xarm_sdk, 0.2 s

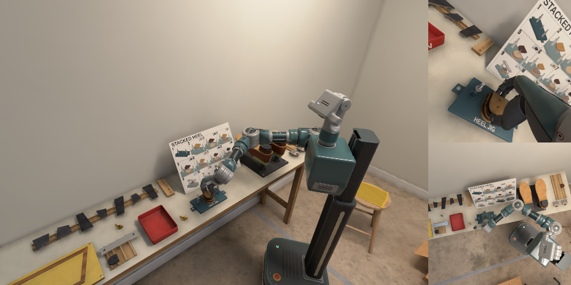R 576 122 52, -1 0 -100, 78 -63 0, 43, tips 15 16 124, 24 75 125, 6 75 125, -10 42 56, -22 42 51. Base. Camera 340 989 937, 20 -82 -53, -97 -24 1
arm.set_servo_cartesian([576.2, 121.7, 52.1, -179.8, 0.2, 51.0])
arm.set_gripper_position(384)
arm.move_thumb(15.0, 16.4, 124.1)
arm.move_index(23.7, 74.8, 125.1)
arm.move_middle(6.1, 74.8, 125.4)
arm.move_ring(-9.7, 42.2, 56.0)
arm.move_little(-22.0, 41.7, 50.7)
base.move(0.0, 0.0, 0.0)

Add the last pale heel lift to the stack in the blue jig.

arm.set_servo_cartesian([576.1, 121.6, 52.2, -179.8, 0.2, 51.0])
arm.set_gripper_position(399)
arm.move_thumb(15.0, 14.9, 124.1)
arm.move_index(23.8, 76.4, 125.3)
arm.move_middle(6.1, 76.3, 125.4)
arm.move_ring(-9.8, 42.0, 56.3)
arm.move_little(-21.7, 41.8, 50.7)
base.move(0.1, 0.0, 0.0)
